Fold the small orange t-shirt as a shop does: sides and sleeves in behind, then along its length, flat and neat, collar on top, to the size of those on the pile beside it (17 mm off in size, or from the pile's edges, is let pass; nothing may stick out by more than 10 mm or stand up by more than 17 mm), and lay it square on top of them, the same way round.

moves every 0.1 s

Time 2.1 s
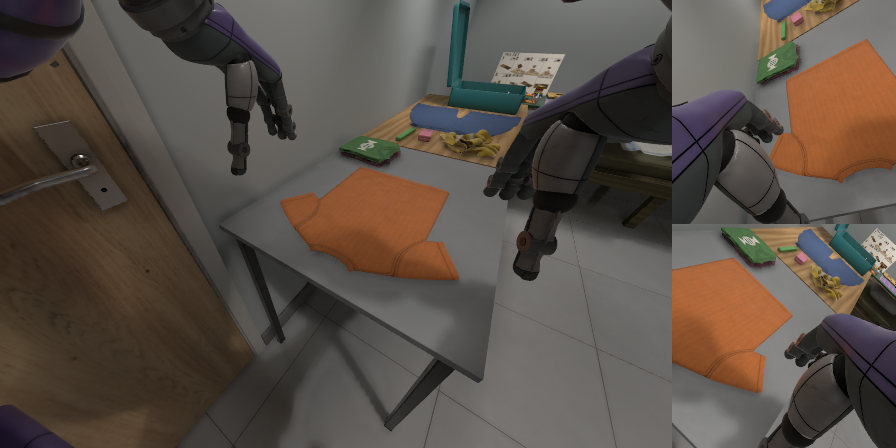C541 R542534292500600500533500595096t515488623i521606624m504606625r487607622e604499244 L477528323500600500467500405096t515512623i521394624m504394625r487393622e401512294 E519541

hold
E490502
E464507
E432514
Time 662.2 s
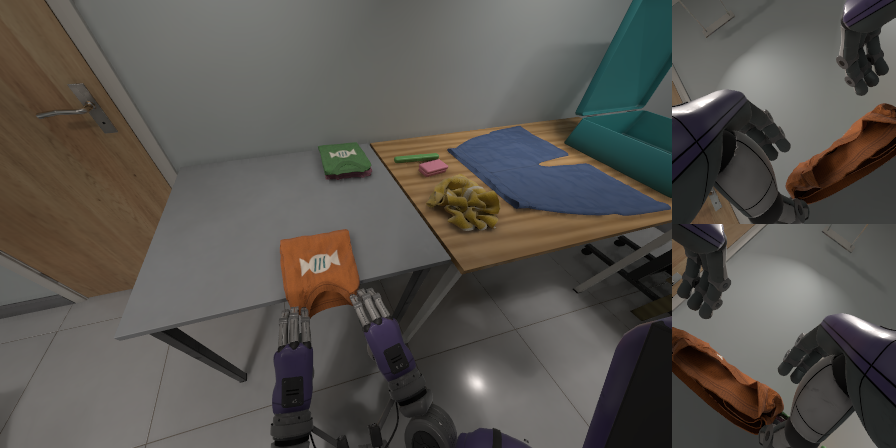C547 R513620299470546584476411540053t515513624i521581625m504581625r488581621e592590213 L482620291486546588498589454051t515486624i521420625m504420626r487420622e439599184 E489547

R499505500502500500500t500498500i500502500m500501500r500502500 L500505501502500501500t500502500i500499500m500498500r500498500
R499505500502500501500t500493500i500507500m500506500r500507500 L500505500502500501500t500507500i500494500m500493500r500493500
R499505501502500501500t500498500i500502500m500501500r500502500 L501505500502500501500t500502500i500498500m500498500r500498500
R499505501503500500500t500494500i500506500m500507500r500506500 L500505501503500500500t500507500i500493500m500493500r500494500
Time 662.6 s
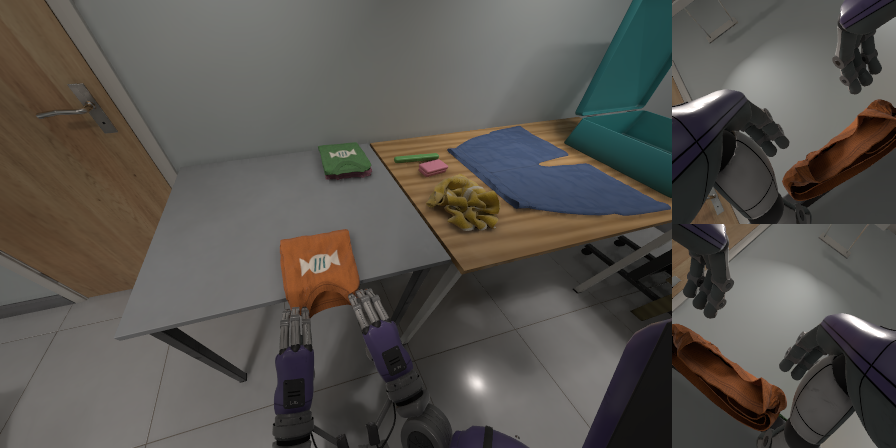C547 R513622299469542585476410536064t515507624i521587625m504586625r487587622e591592215 L482623291486542590496590457062t515492624i521415625m504415626r487414622e438600186 E489547

R499505501503500500500t500499500i500501500m500502500r500501500 L500505502503500500500t500502500i500498500m500498500r500498500
R499505501503500501500t500494500i500506500m500507500r500506500 L500505501503500501500t500507500i500493500m500493500r500493500
R499504502502500501500t501493500i500507500m500506500r500507500 L500504501502500501500t500507500i500493500m500493500r500493500
R499504504503500501500i500506500m500506500r500506500 L499504504503500501500
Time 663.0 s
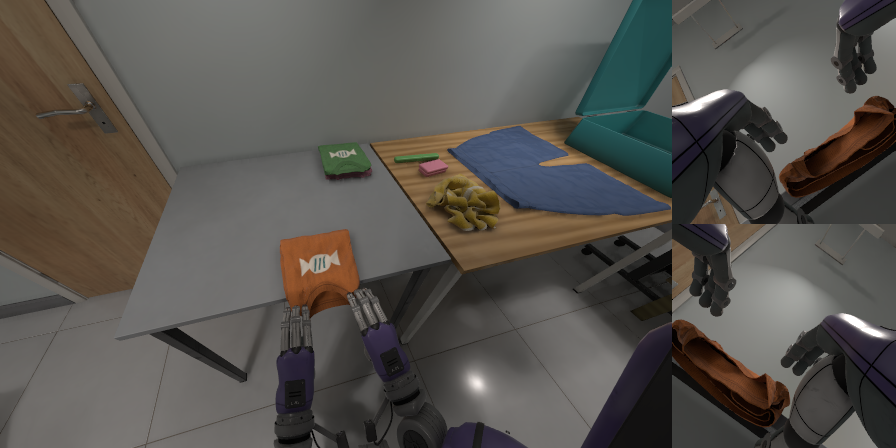C547 R512624300469538587477408532078t515500624i521594625m504594625r487594622e590593217 L482624292485538591496592461078t515500625i521406626m504406626r487406622e438601188 E489547

R498504507504500501500 L499504508504500501500
R497504513504500501500t500499500 L497504513504500501500
R496504517504500501500 L495504517504500501500
R495504520505500501500 L494504520505500501500e504506518
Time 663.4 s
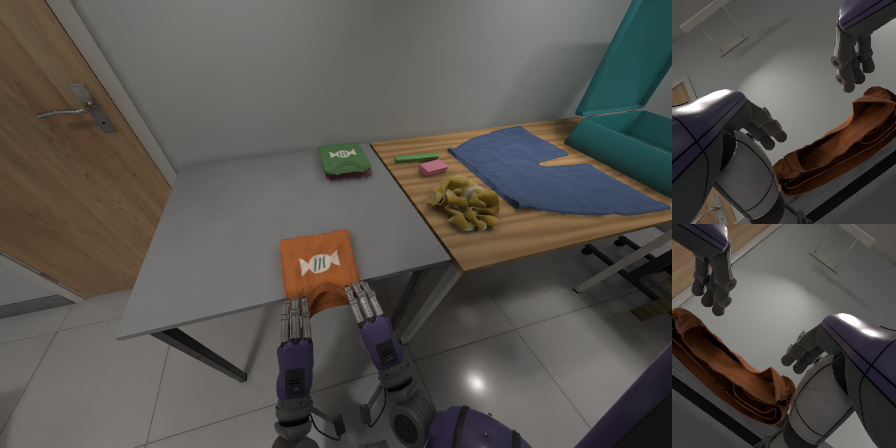C547 R511626305468533589479406527082t515498624i521595625m504595625r487596622e587596222 L481626297485533593494594466081t514502624i521405626m504405626r487405622e438603194 E489547

R494504521505500501500m500499500 L494504521505500501500t501499500
R495504520505500501500 L495504520505500502500
R495503519505500501500t500501500i500499500r500499500 L495503519505500502500
R496503516504500501500 L496503515504500501500i500501500m500501500
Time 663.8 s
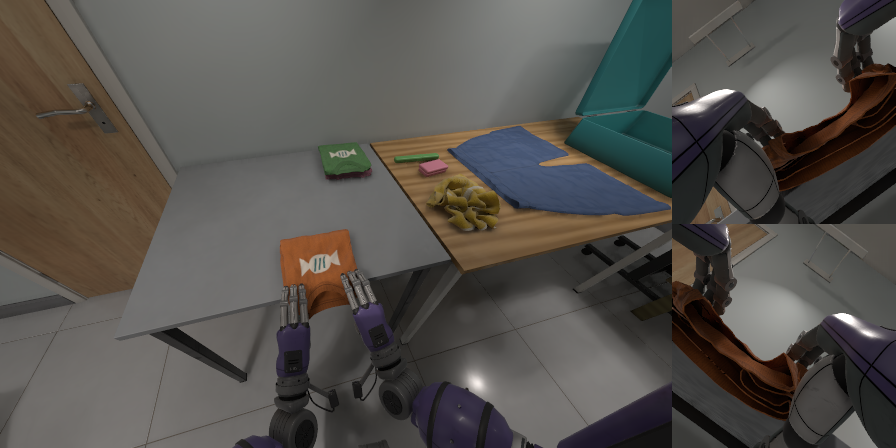C547 R509627314468524592481404518081t515499624i521595625m504595625r487595622e582600229 L478627306484524596492596475080t515500624i521405626m504405626r487405622e440605203 E489547

R497503511503500501500t500502500r500498500 L498503511503500500500t500499500i500502500m500502500r500502500
R498502506502500501500i500499500m500498500 L499502507503500501500t500496500m500501499
R499502503502500501500t500504500i500497500m500497500r500497500 L500502504502500501500t500498500m500502500r500501500
R499502502502500500500t500504500i500498500m500499500r500497500 L500502503502500501500t500498500i500501500m500501500r500503500
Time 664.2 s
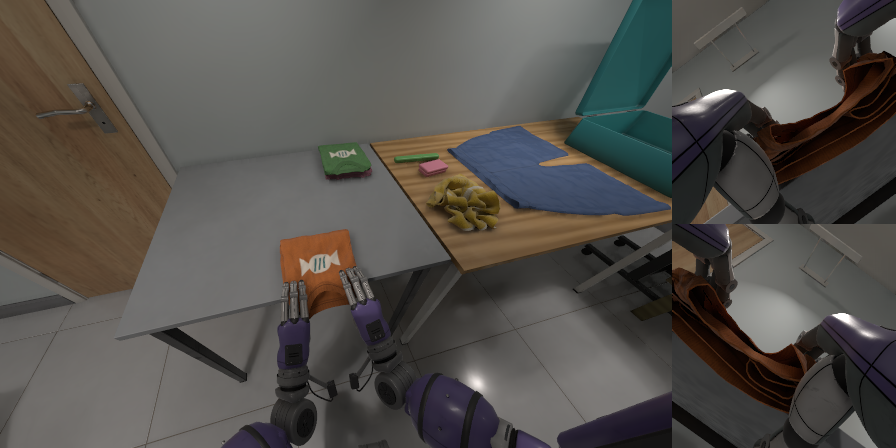C547 R508628317468520592482403515077t515501624i521593625m504593625r487593622e579601233 L478628309484520597491597478076t515498624i521407626m504407625r487406622e441606208 E489547

R499502503502500500500t500509501i500495501m500498500r500494500 L500502502502500500500t500494500i500504500m500503500r500506500
R499502503502500501500t500504500i500495500m500495500r500496500 L500502502502500500500t500496500i500504500m500505500r500504500
R499502502502500501500t500505500r500495500 L500502502t500496500i500505500m500505500r500504500
R499502501i500497500m500495500r500496500 L500501502501500501500t500496500i500505500m500505500r500504500
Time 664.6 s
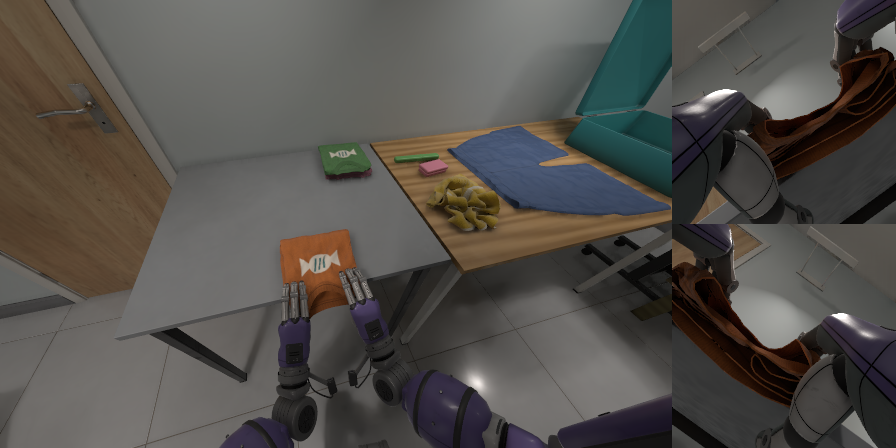C547 R507629318467517593483402512064t516508624i521587625m504588625r488587622e577602235 L478629310484517597491598481066t515493624i521412625m504412625r487412622e442606210 E489547

R499501501502500500500t499504500i500495500m500495500r500495500 L500501502501500501500i500505500m500505500r500504500
R499501501m500495500r500496500 L500501501501500500500t500496500i500505500m500505500r500505500
Rt500504500i500496500m500495500r500496500 L500501501501500500500t500496500i500505500m500505500r500505500
R500501500t500502500i500499500m500499500r500496500 L500501500501500500500t500498500i500501500m500501500r500506500
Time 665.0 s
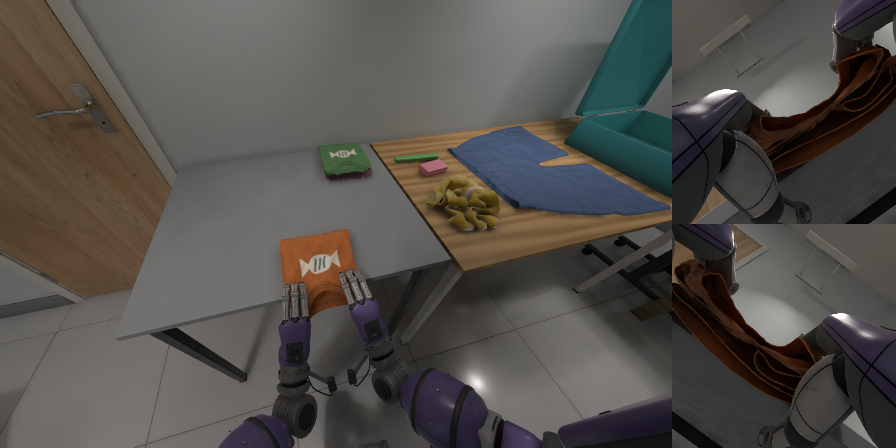C547 R507629318467516593483402510055t515512624i521582626m504582625r488581622e576602236 L478629311484515597490598483055t515488624i521418625m504418625r487418622e442606211 E489547

Rt500507500i500497500m500498500r500496500 L500501500t500493500i500504500m500502500r500505500
Rt500501500i500499500m500499500r500498500 Lt499500500i500501500m500501500r500501500
R500500500501500500500t500504500i500497500m500497500r500497500 Lt500496500i500504500m500502500r500503500
Rt500498500i500498500m500499500r500502500 Lt500502500i500501500r500498500
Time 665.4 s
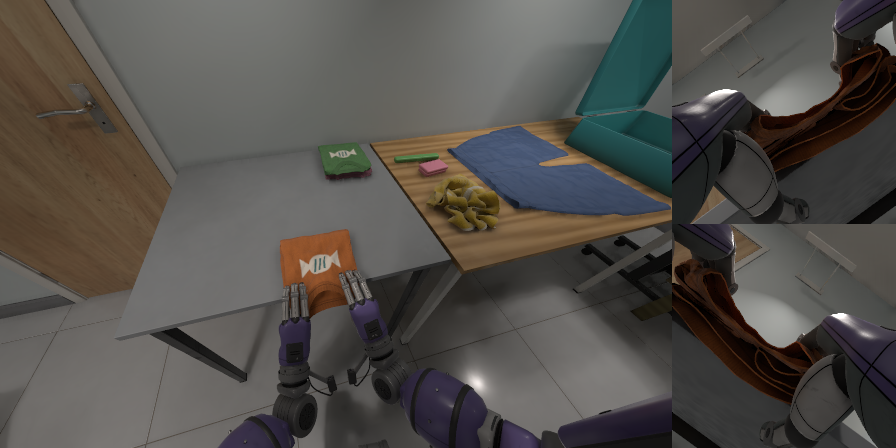C547 R507629318467515593483402509050t515516624i521581626m504581625r488578622e576602236 L478629311484515598490598483051t515485625i521419626m504419625r487422622e442606212 E489547

Rt500498500 Lt500501500
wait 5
Ri500499499
Li499501500
hold
Ri500499500 Li500502499
hold
Ri500498500
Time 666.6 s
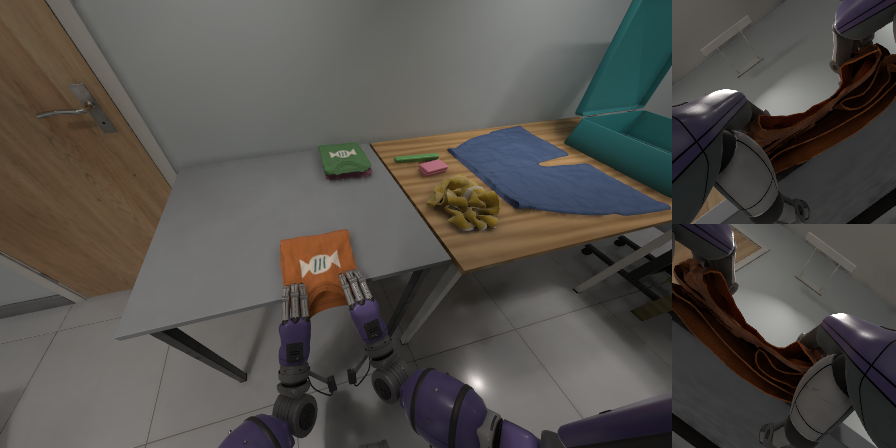C547 R507629318467515593483402510052t515514624i521581625m504581625r488581622e575602236 L478629311484515597490598483052t515486625i521420625m504419625r487420622e442606211 E489547

R500500500499500500500 Li500502500
R500500499t500501500r500497500 L500500499499500500500t500499500r500502500
R501499498498500500500t500506499i500497500m500498499r500494500 L501499497498500500500t500494499i500503500m500502499r500505500
R501498497498500499500t500502500m500497500r500498500e503499492 L501499496498500499500t500498500m500503500r500502500
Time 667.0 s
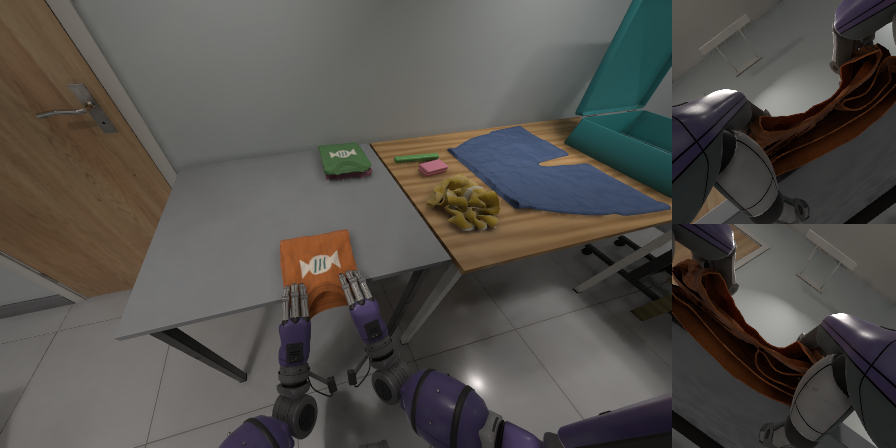C547 R507629318467517593483402511050t515515624i521580625m504580625r488578622e576602235 L478629310484517597490598482050t515485624i521420625m504420625r487422622e442606210 E489547

R501498496497500499500t500504500m500498500r500496500 L501498496497500499500t500496500m500501500r500504500
R501498495497500499500t500499500i500500501m500500501r500501500 L501498496497500499500t500501500i500500501r500500499
R501498495496500499500t500501500i500499500m500499500r500498500 L501498496497500499500t500499500i500501500m500501500r500502500
R500498495496500499500t500505500i500496500m500498500r500497500 L502498496496500499500t500495500i500503500m500502500r500502500
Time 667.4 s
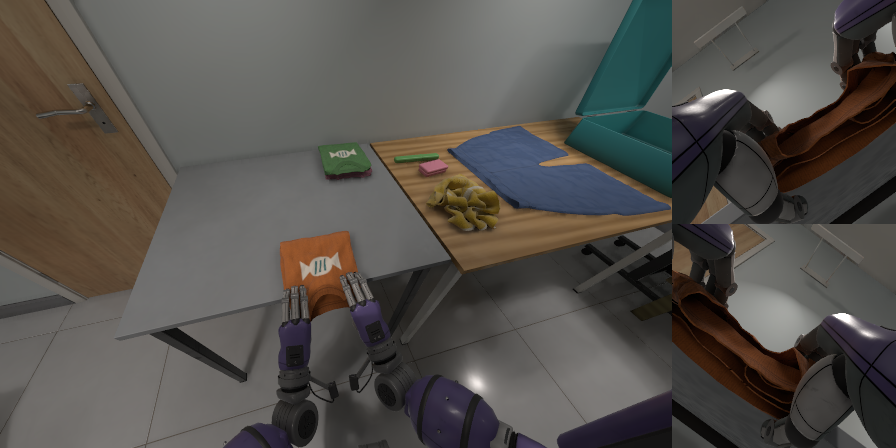C547 R507628316468522592481403516047t515517624i521579626m504579626r488577622e578601232 L479628308484521596492597477047t515483624i521420626m504421625r487424621e441606207 E489547

R501498495496500499500t500502501i500497500m500496500r500499500 L501497496496500499500t500498500m500503500r500501500
R501497496497500499500t500502500m500498500r500497500 L501497496496500499500t500498500i500505500m500505500r500501500
R501498497497500499500t500506499i500495499m500497499r500496500 L501498496497500499500t500499500i500501500m500501500r500502500
R500498498497500499500t501511498i500492499m500496499 L501498497497500499500t500494499i500503500m500501500r500503500
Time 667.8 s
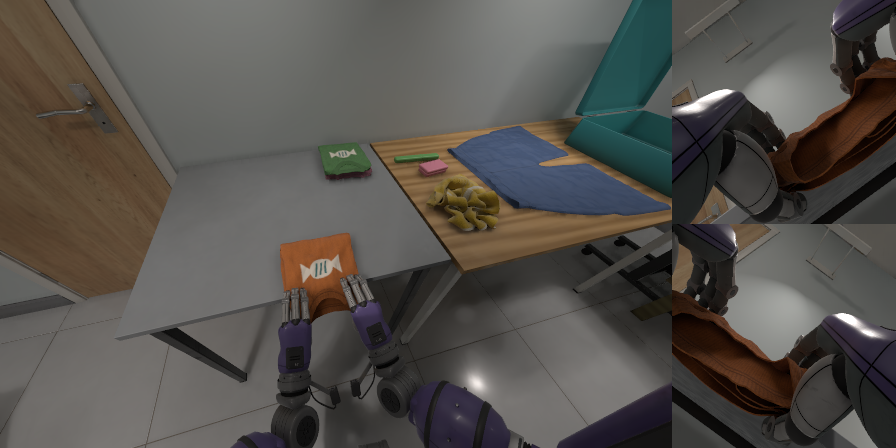C547 R508627314468526591480404521041t515520624i521577626m504576626r488574622e581600229 L479627307484527595493596472040t515480624i521424625m504425625r487425622e440605204 E489547

R500498498496500500500t501511498m500496499 L501498498497500500500t500489498i500505499m500502499r500503500
R500498498497500500500i500494500m500496500r500498500 L501497498497500499500t500489498i500506499
R500498498497500499500t500505499i500495499m500496499r500497500 L501497499497500499500t500492498i500506499m500503499r500502500
R500497498497500499500t500504499i500494499r500496500 L501498499497500499500t500495499m500503500r500503500
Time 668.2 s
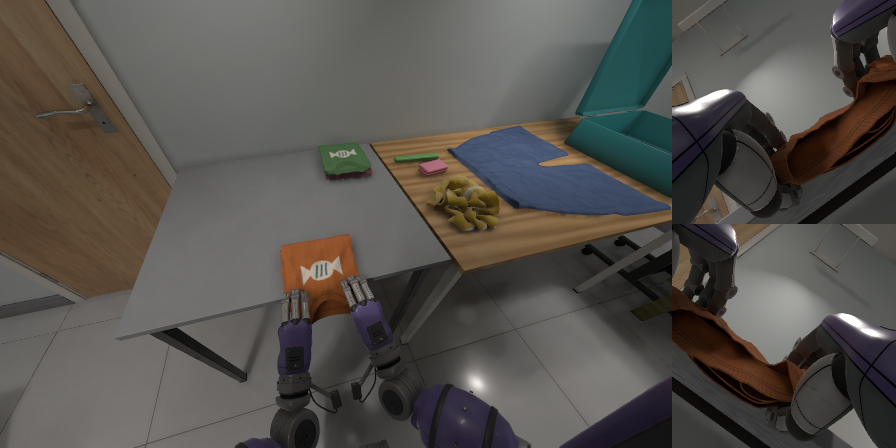C547 R508626314468532589479406526023t516532622i521570625m504571625r488569622e582599227 L480627306485532594494594467026t515469622i521429624m504427624r487429622e440605201 E489547

R501498498497500499500i500495499m500496499 L500498499497500499500i500504500m500503500
R501498499497500499500t500503500m500497500r500498500 L500498498497500499500t500497500r500502500
R500497499497500499500i500497500r500498500 L501497499497500499500i500503500m500502500r500502500
R500497499497500499500t500502500i500496500m500498501r500498500 L501497499497500500500t500497500i500503500m500503500r500503500
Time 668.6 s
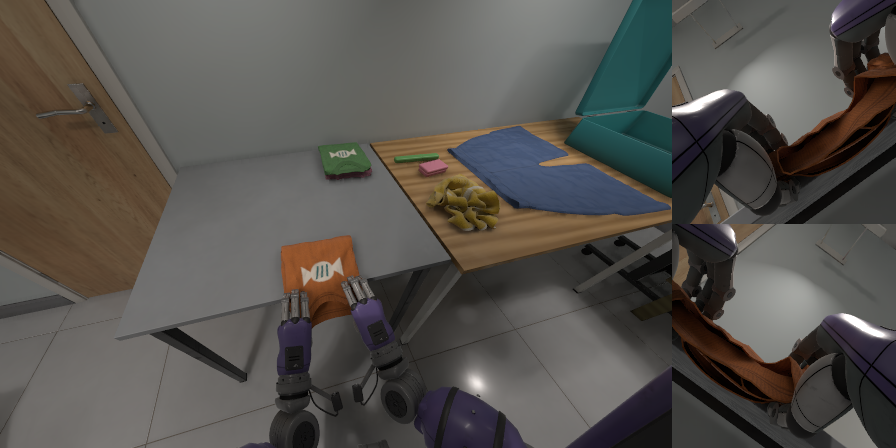C547 R508626313469536588478407530017t516535622i521566624m504568624r488566622e584598225 L480626305485536592495593463019t516465622i521432625m504430624r487432622e440604199 E489547

R500497499497500499500t500503499m500497500r500497500 L500497499497500500500t500497500i500503500
R500497500497500499500i500496500m500497500 L500497499497500499500t500497500i500504499m500503500r500503500e504499492
R500497500497500500500t500503499i500496499r500497500 L500497500497500499500t500497499i500504499m500503500
R500498500t500503500m500498500 L501497500497500499500t500497499r500503500
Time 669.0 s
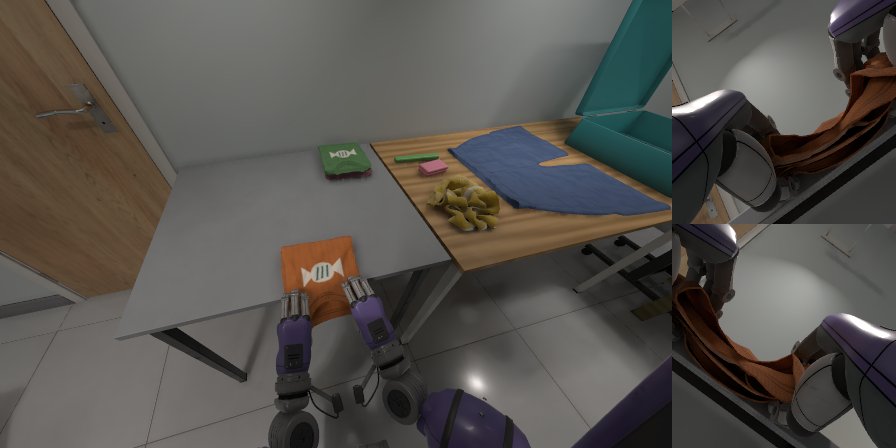C547 R508624313469541586477409535011t516537621i521563625m504565625r488563622e584598223 L480625305486541590496591459013t516462622i521435624m504433624r487435622e441604196 E489547

R500499500499500500500i500497499m500498500 Li500503500m500502500
Rr500499500 Lt500498500
Rt500503500i500497500m500498500r500498500 Lt500498500m500502500r500501500
Rt500502500 Lt500497500i500503499r500501500
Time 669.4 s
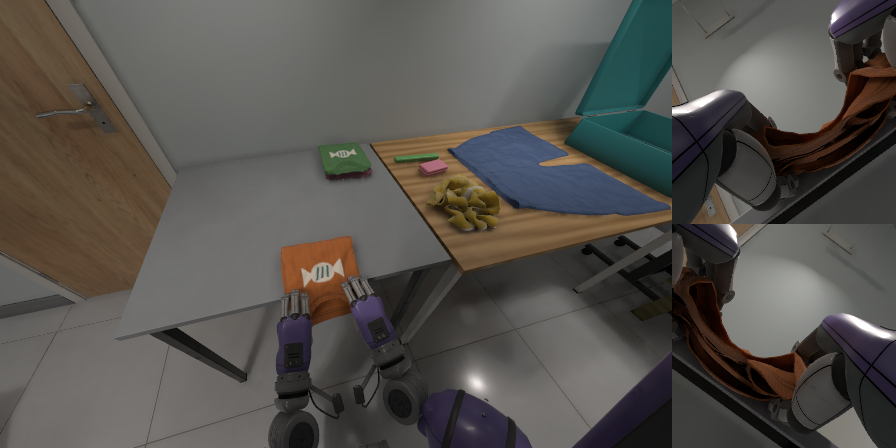C547 R508624313469541586477409535009t516539622i521562625m504563625r488561622e585598223 L480624305486542590497590457010t516461622i521437625m504435625r487438622e441604195 E489547

Rm500498500r500498500 Li500504499m500502499r500502500
Rt499500500r500498500 Lm500502500
Rt499498501i500499500r500498500 Lt500499500i500503500
Lr500501500
Rt500498501 Lt500500501i500502500r500502500
Rr500499500 Lt500501501i500501500
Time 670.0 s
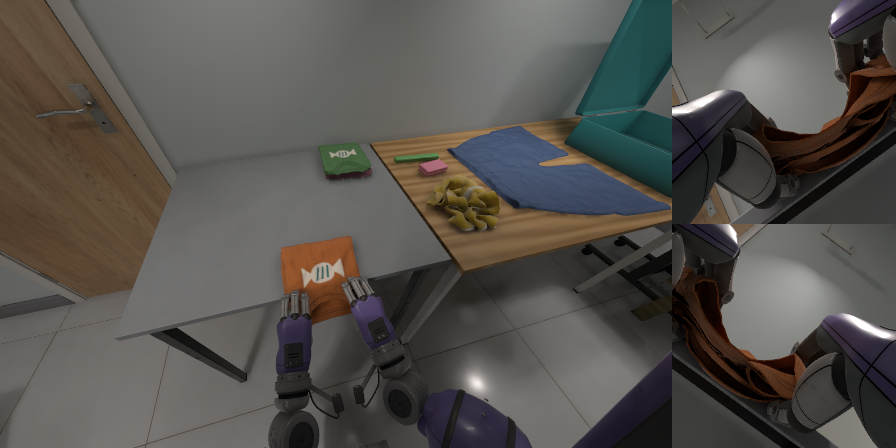C547 R508624313469541586477409535011t516536624i521562625m504562625r488558622e584598223 L480624305486542590497590457010t516462623i521437625m504437625r487440622e441604195 E489547

R500499500499500500500t500503499i500497499m500498499 L500499500t500497499i500503499m500502499r500502500
R499497500498500499500t500505498r500498500 L500498501498500500500t500494498i500505499m500503500
R499496500497500499500t500508498i499495499m500497499 L500497501497500499500t500493498i499506499
R499496501497500499500t500507498 L500496501497500499500m500503499
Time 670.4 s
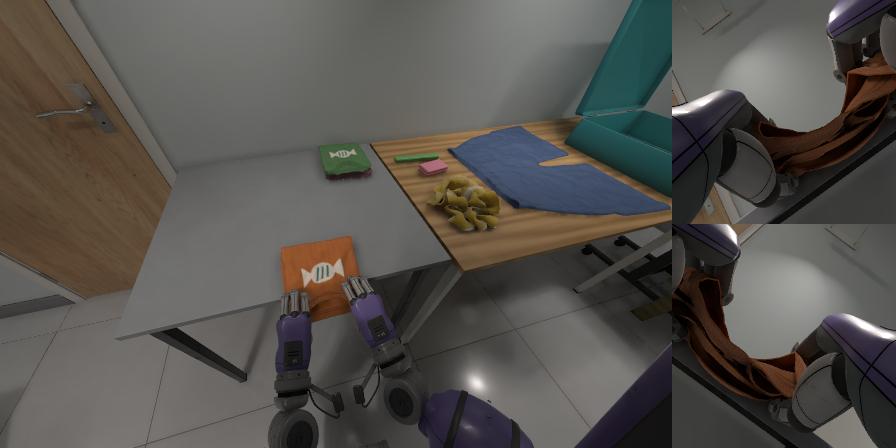C547 R508623313470544585476411538007t516538623i521561625m504561625r488557622e585597221 L480623305486544589497589455007t516460623i521438625m504438625r487442622e442603194 E489547

R499496501497500499500 L500496501497500500500t500494498m500503499r500501500
R500496501t501506498i500495498m500497499 L500496501498500500500i500506498m500503499r500502500
R500497500498500500500 L500496501498500499500t501494498
R500498501
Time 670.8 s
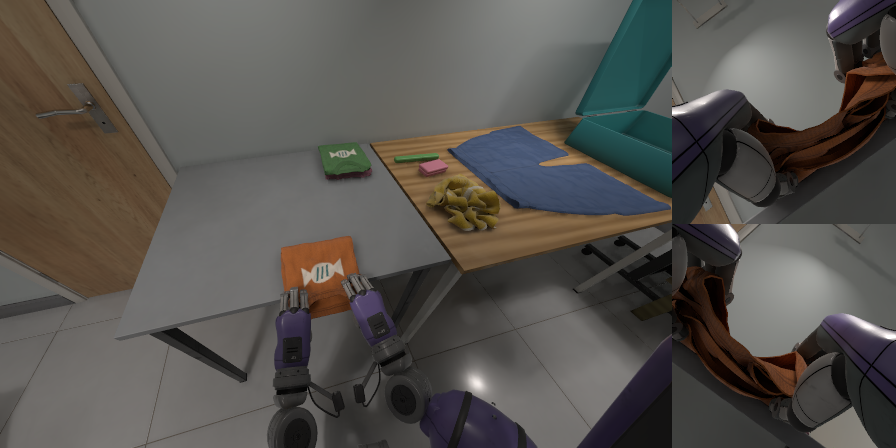C547 R508622313470547583475412541006t515539623i521560625m504560624r488557622e584597219 L480622306486547587498588452005t515459623i521439625m504439625r487443622e443603193 E489547

L500499500
hold
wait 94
R499498500 L500498500
R499496500499500500500 L500496500499500500500
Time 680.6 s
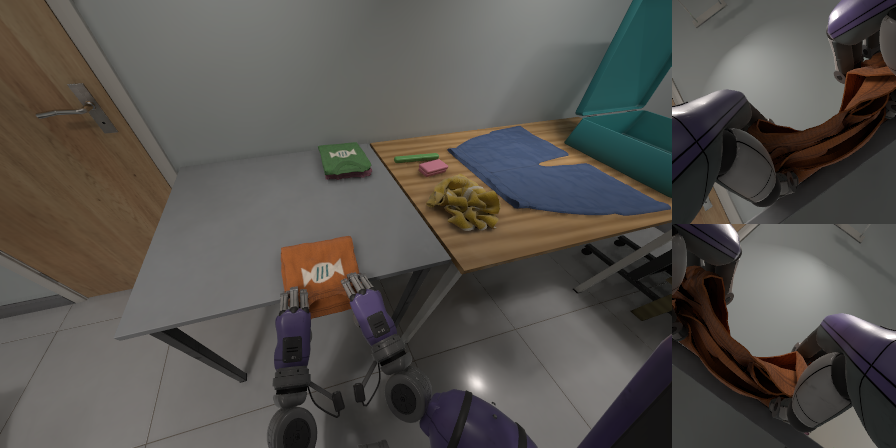C547 R507621313470547583475412541005t515540623i521560624m504560624r488557622e584597219 L480621306487547587498588452005t515459623i521439625m504439625r487443622e443603192 E489547

R500494500 L500494500
R500492500 L500492501
R500489501499500499500e497499491 L500489501499500500500
R500488501e495500489 L500487501
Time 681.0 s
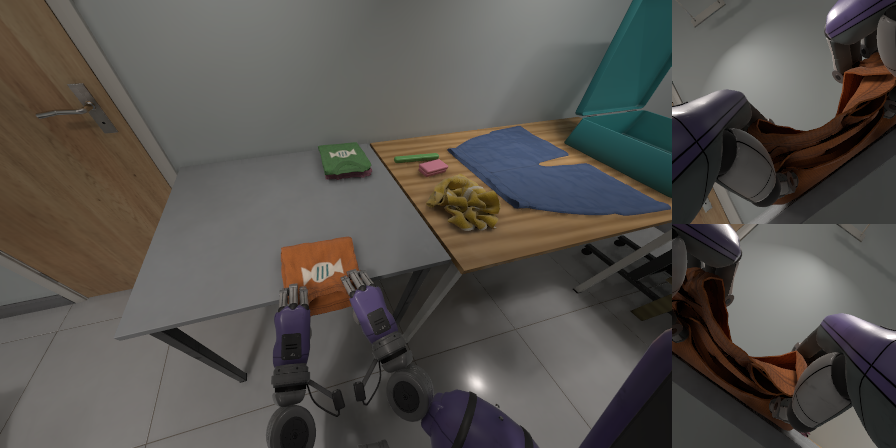C547 R507618313470549582475413543005t515540623i521560624m504560624r488557622e583597217 L480618306487549586498587450005t515459623i521440625m504439625r487443622e444603191 E489547

R500487501499500500500 L500486501499500500500
R500487501499500500500 L500487501499500499500
R500485502499500500500 L500486502499500499500
R500486502499500500500 L500486502499500500500e503499498
